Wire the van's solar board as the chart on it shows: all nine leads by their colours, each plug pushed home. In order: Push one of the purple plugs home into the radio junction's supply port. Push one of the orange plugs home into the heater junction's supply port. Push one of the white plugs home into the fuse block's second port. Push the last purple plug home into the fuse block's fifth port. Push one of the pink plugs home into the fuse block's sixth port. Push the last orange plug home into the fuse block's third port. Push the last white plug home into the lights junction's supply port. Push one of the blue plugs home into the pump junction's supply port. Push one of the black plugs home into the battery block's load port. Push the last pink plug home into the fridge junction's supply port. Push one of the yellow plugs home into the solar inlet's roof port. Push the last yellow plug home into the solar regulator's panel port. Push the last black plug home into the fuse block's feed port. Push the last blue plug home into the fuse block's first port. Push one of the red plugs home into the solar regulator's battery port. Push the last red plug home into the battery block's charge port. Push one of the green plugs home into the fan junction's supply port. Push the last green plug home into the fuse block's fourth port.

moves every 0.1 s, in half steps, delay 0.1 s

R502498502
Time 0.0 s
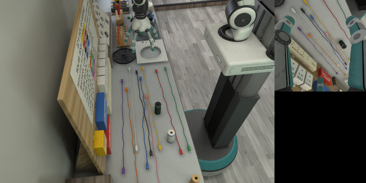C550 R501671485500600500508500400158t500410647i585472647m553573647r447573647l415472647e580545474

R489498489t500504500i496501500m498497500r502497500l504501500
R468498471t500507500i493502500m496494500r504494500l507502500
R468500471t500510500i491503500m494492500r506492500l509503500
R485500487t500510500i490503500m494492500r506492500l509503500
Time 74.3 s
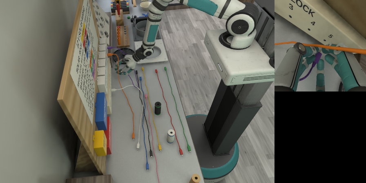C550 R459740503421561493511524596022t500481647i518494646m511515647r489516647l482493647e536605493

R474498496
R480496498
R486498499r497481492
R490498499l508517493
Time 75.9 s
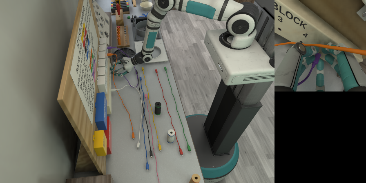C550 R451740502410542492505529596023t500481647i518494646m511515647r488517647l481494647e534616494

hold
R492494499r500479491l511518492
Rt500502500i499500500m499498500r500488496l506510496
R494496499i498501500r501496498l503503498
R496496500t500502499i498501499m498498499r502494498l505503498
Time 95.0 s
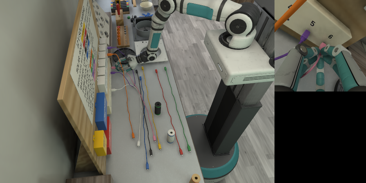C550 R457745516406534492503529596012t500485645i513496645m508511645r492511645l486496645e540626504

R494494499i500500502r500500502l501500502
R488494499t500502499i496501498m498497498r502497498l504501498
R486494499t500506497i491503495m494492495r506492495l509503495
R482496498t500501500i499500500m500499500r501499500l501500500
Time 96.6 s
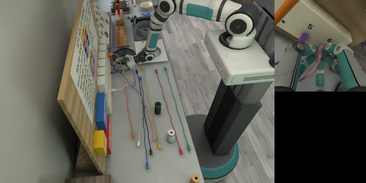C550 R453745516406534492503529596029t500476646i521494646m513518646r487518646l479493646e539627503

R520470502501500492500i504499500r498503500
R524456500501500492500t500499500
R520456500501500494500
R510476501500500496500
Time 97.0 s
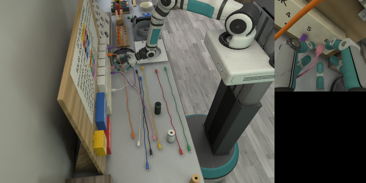C550 R457739516408539492504529596046t500469647i529491646m518525646r482525647l471490646e540617504

hold
hold
R502498498
hold
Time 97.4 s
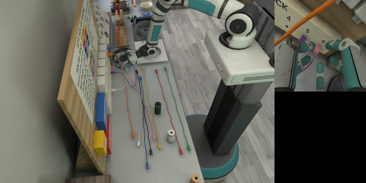C550 R458736516409541492504529596046t500469647i530491646m519525646r482525647l471490646e540613504

R516490499500496500500
R544478504500486500500
R568466504502476498500
R583462495502468496500
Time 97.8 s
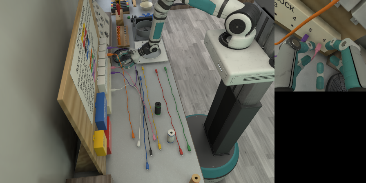C550 R464733517410541486498528596046t500469647i530491646m519525646r482525647l471490646e543611506

R582462483500464496500
R575468468501464494500
R562474453501464494500
R550480436502462494500
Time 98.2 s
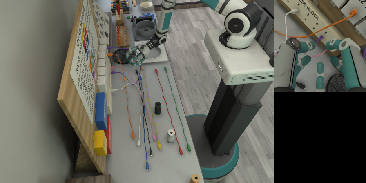C550 R481726511418545464474527593046t500469647i530491646m519525646r482525647l471490646e552601513

R541486423502462494500
R531492412502464494500
R522498406504464494500
R516502401504464494500
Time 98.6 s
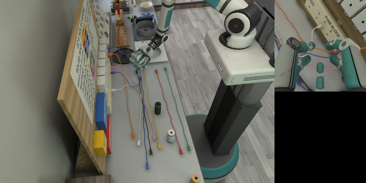C550 R489724493433549445451527583046t500469647i530491646m519526646r482525647l471490646e552595511

R512504401502464496500
R509506398502466496500
R505510398504468496500
R501512398504468498500
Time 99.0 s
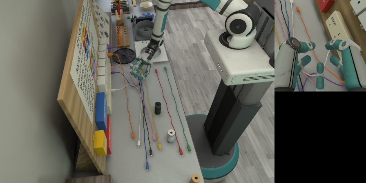C550 R492725471451553431432526568046t500469647i530491646m519526646r482525647l471490646e545594501

R501514398502468498500
R498514400502468498500
R498514402504468498500
R498518402504470498500
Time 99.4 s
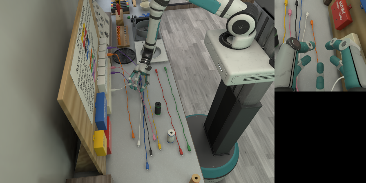C550 R492729448470556422418526550046t500469647i530491646m519526646r482525647l471490646e536596488

R496520401504470500500
R494522401504470500500
R496528403504470500500
R496534405504472500500
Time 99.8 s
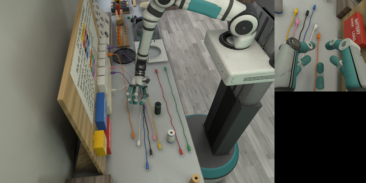C550 R491734425489558420408525531046t500469647i530491646m519526646r482525647l471490646e529600472

R493538411504476500500
R494540423502480500500
R495540437502484500500
R498538454502490500500
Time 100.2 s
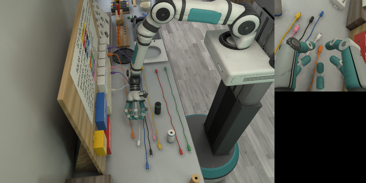C550 R490744406504560420404525514046t500469647i530491646m519526646r482525647l471490646e525609457

R498528472502496500500
hold
R502500500
hold
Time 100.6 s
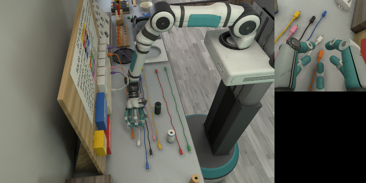C550 R489749401507562422404525511046t500469647i530491646m519526646r482525647l471490646e524616451

hold
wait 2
R501498506
hold
hold
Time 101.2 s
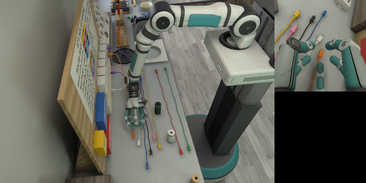C550 R489749401507562421404525511046t500469647i530491646m519526646r482525647l471490646e524616452

hold
R487510485500494500500
R475524468500490500500
R475534464500490500500
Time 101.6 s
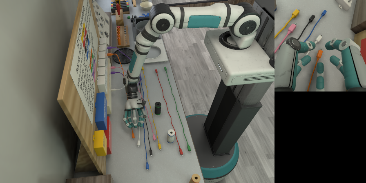C550 R487751399509562422403525508046t500469647i530491646m519526646r482525647l471490646e524618451

R481538468500492502500
R490534481
R499528492t500502500i499500500r501499500l501501500
R502516498t500505500i496501500m498497500r503496500l504502500
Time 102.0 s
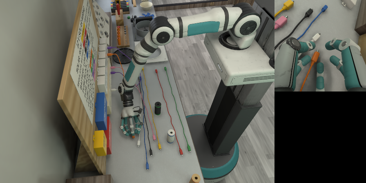C550 R483759393513562422403524504046t500469647i530491646m519526646r482525647l471490646e524630446

hold
R502502502t500505500i496501500r502496500l504502500
R502502502t500505500i496501500m498497500r503496500l504502500
R502502502t500505500i496501500m498497500r503496500l503502500
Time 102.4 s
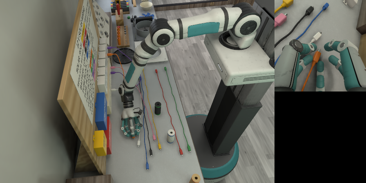C550 R484761393512562422403524504036t500475647i526492646m517523646r485521646l476492646e524632446

Rt500505500i496501500m498497500r502496500l503502500
R502500502t500505500i496501501m498497501r500499500l499500501
R502500500t500505500i496501501m498497501r499500500
Rt500505500i495501500m497496500
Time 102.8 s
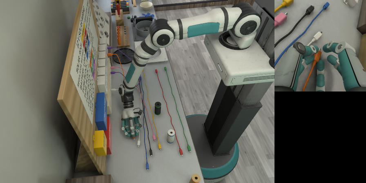C550 R484761393512562422403524504028t500481647i521493647m515520647r488518647l479492646e524633446

R502498500t500501500i498501499m499498499r501497499l501502500
R502492502t500498500i499501499m498497499r501496500l503503500
R502486502t500497500l504503500
R502474502r501496500l505504500
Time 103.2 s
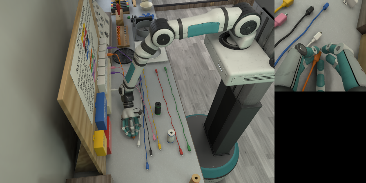C550 R484760393512562422403524504023t500483647i518494646m512517646r488518647l479492647e524632446

R502464502r501495499
R500450502l504504499
R502442502l504504498
R502436500r500494498l503505498
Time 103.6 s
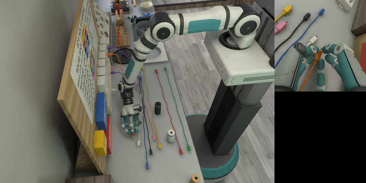C550 R483752393512562422403524504023t500481647i518494646m511515646r490517648l482492648e524624446

R502436500
R502460502r499494497l503505497
R502486502r499493497l503506497
hold
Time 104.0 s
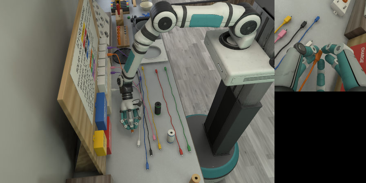C550 R484742393512562422403524504022t500481647i518494646m511515646r490517647l482492647e525613446

hold
Rr498493497
Rr498492497l503507497
hold
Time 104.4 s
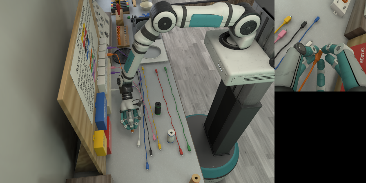C550 R483742393512562422403524504022t500481647i518494646m511515646r490517647l482492647e525613446

hold
Rr498492498l503508498
R504494504r498491498
R507480515498510500500
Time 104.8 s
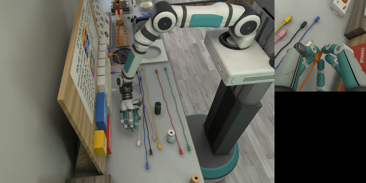C550 R484741393512562422403524504022t500481647i518494646m511515646r489517647l482493647e525613446

R510466529498522500500l503509497
R516464550500530500500r498490497
R519468566500536500500
R520476574500536500500l504509497
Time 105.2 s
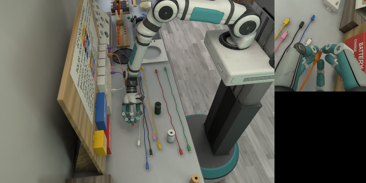C550 R485735401498561421405524521023t500481647i518494646m511515646r489517647l481493647e526604450

R519484580500536500500l505509496
R519490586500536500500r498489496l505510496
R521494588500536500500
R523496590500536500500l505510496
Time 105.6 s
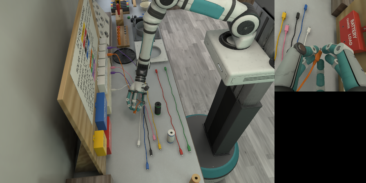C550 R489732419476561425415524547023t500481647i518494646m511515646r489517647l481493647e529596462

R522498592500536500500
R520498594500536500500
R520500594500536500500r498488496l505511496
R518502592500536500500l506511496
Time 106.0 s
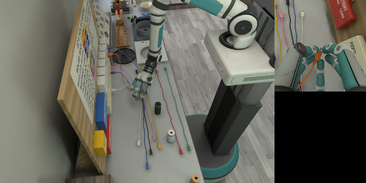C550 R493732440456561434432524569022t500481647i518494646m511515646r489517647l481493647e533593476

R517502590500536500500
R513504587502536500500
R509506583502536500500r498488495
R502506576500536500500r498487495l506512495
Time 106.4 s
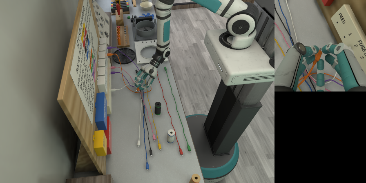C550 R495733460439561449453524585022t500481647i518494646m511515646r489517647l481493647e538593489

R492506570500536500500
R475510556500536500500
R458512541500536500500
R436514523502536500500l506513495
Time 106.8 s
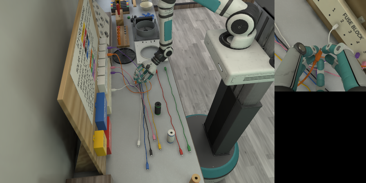C550 R491735475428561467478525594022t500481647i518494646m511515646r489517647l481493647e540595494

R419514509502536500500r498486495
R412514499500532500500
R416512495500526500500
R432510492502518500500
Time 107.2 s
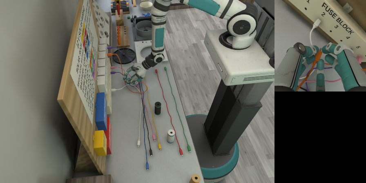C550 R473739478422561486502525597022t500481647i518494646m511515646r489517647l481493647e534599484

R449506492502514500500
R472502494r498485495l507514495
hold
Rr498485494
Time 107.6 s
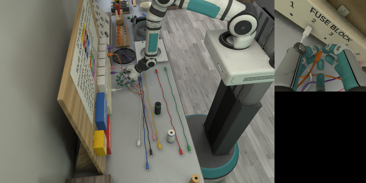C550 R463741477422562493511524596022t500481647i518494646m511515646r489517647l481493647e530602477

Rl507514494
hold
Rr497484494
Rl507515494
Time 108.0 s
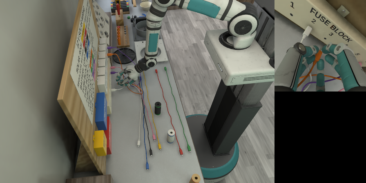C550 R463740477421562493511524596022t500481647i518494646m511515646r489516647l482493647e530602476

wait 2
R490498499
R478496496r497484493l507515493
R476498496
R478498498r497483493l507516493
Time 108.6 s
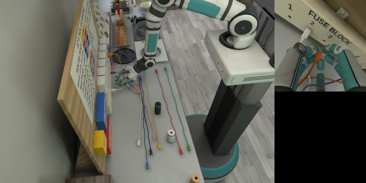C550 R461740477421561493510524596022t500481647i518494646m511515646r489516647l482493647e530602476

R480498500
R484498499
R488498499
R494498499
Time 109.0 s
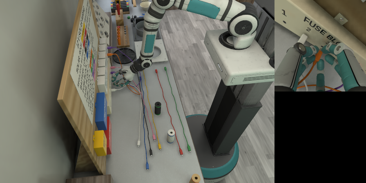C550 R456740476421562493510524596022t500481647i518494646m511515646r489516646l482493647e529603474

R496498500r497482494
R494496501
R494496501500500504500l507517493
R494498499499500508500r497482493
